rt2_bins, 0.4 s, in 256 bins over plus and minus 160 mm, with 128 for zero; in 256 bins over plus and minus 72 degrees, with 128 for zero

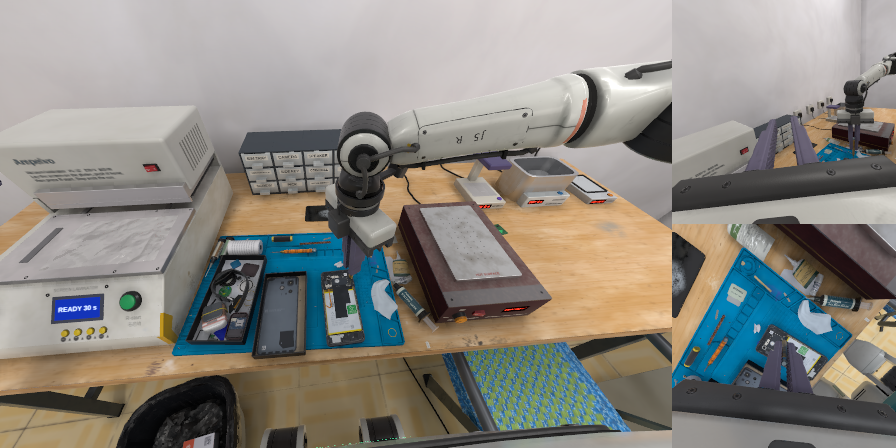R 406 -62 94, 0 1 -100, -90 -43 -1, 9. L 377 345 354, 73 -68 1, -68 -73 0, 24. Base. Head -5 46. Camera 150 -7 481, 69 -6 -72, -9 -100 0

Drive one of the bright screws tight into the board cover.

0 129 128 128 128 128 216 255 128 128 128 128 128 128 207 128 128 128 128 128
